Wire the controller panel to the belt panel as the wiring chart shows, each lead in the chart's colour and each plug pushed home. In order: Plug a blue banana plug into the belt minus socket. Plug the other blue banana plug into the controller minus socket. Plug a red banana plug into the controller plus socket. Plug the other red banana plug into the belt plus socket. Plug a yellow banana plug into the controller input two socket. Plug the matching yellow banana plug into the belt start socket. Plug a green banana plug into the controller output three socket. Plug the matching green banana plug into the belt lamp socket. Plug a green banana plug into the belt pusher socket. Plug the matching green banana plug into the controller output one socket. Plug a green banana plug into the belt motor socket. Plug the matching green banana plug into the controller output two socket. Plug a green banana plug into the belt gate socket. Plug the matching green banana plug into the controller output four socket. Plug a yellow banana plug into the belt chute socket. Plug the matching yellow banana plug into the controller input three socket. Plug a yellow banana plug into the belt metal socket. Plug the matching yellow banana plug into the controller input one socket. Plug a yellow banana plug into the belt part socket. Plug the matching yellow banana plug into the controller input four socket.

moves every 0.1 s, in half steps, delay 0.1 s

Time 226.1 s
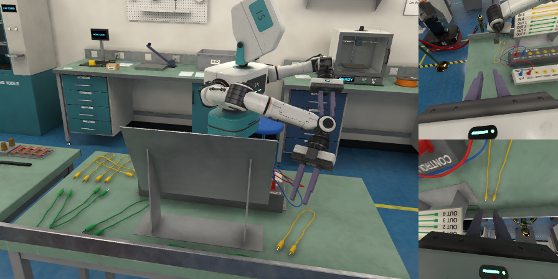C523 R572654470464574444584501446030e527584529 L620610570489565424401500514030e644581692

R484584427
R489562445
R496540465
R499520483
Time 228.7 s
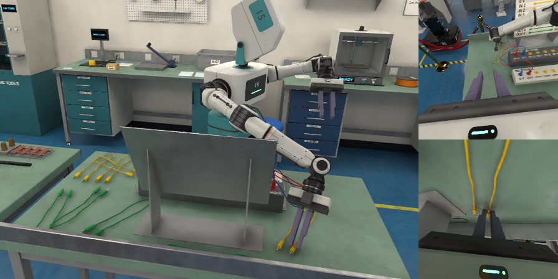C523 R569678457465574443585500448013e532600529 L620610570489565424401500514030e644580692

R510418515495496496500
R519402527491492495500
R529396538490490493500
R537398551488490492500
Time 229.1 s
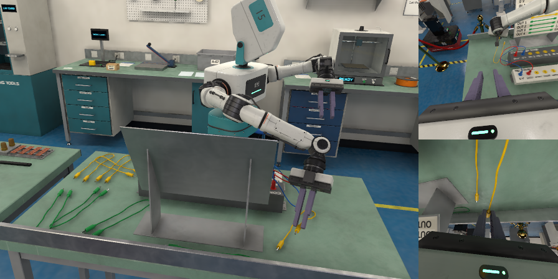C523 R572660462471573438588494452013e525590527 L620610570489565424401500514030e644580692

R543404560486488492500 L500500500500500500540
R549410568486488492500 L500500500500500500540
R549412573486488492500e504450516 L499500502500500500540
R551414575486488492500e511452518 L499500502500500500540
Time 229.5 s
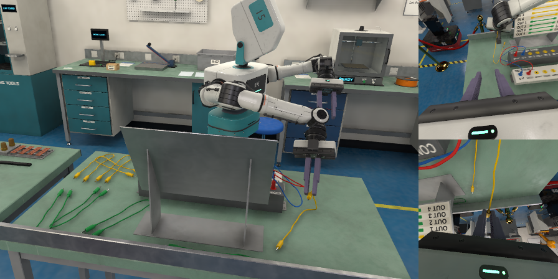C523 R582639475482567428591483462013e520579528 L620610570489565424401500514051e644581692

R553414576486488492500 L499498502500500500540
R553416576486488492500 L498500499500500500528
R553414576486486492500
R553414576486486490500 L500500500
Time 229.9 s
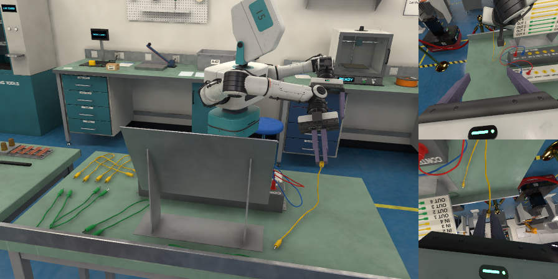C523 R593620492494559420593473473013e523570532 L619610570489565424401500514109e644580693

R551414575486488490500
R551414575486488492500
R551412573486488492500
R544410563488488492500e521454542
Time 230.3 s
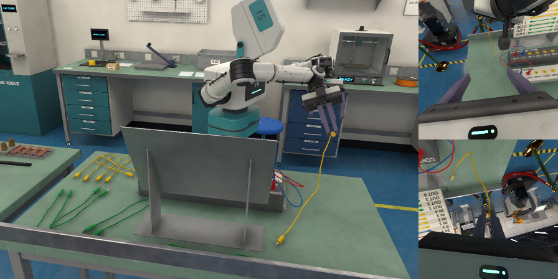C523 R604601509507551414592464486013e529561539 L619610570489565424401500514109e644580693

R534408547492490493500e506444550
R519404528e495448544
R507404512499498498500e492460533
R501410502 L500500500
